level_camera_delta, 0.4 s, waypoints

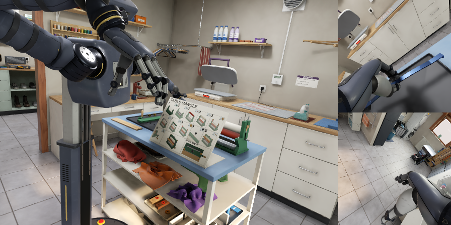R -64 83 464, 0 100 0, 96 0 -27, 96, tips 15 -12 123, 21 106 124, 4 106 125, -13 107 122, -28 104 102. L 152 414 1708, 4 100 5, -71 7 -71, 7, tips 15 -37 124, 23 -59 125, 7 -59 125, -10 -42 57, -22 -42 52. Base. Camera 499, 2 24 97, 100 -10 0

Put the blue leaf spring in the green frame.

R500500499t500500500 L535424435499501499493t502481493i499509497m499510496r499499499l500500499 B500500500
